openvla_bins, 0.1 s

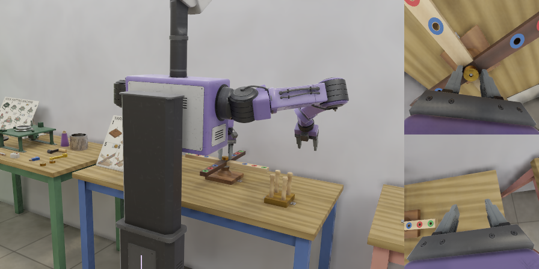R 482 52 1707, 24 70 68, 88 13 -45, 61. L 117 113 1902, -3 98 21, -97 3 -24, 41. Base. Camera 636, 3 -98 -22

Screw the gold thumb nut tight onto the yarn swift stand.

128 128 128 128 128 128 165 128 128 128 129 88 119 112 128 128 128
